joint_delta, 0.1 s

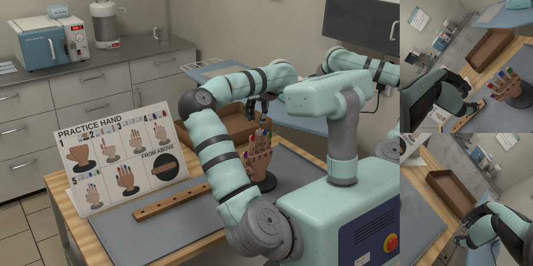R joints 113 100 -85 105 118 -78 49, 519 -368 270, 0 0 -100, 100 9 0, 28, tips 12 19 105, 18 60 105, 3 59 105. L joints 137 33 -81 94 127 -110 126, 446 -71 312, 0 4 -100, -100 -3 0, 28, tips 13 -19 104, 18 -60 105, 4 -59 105. Torso joints 203. Base. Camera -397 649 881, 75 -45 -49, -53 -85 -3

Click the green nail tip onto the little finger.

done
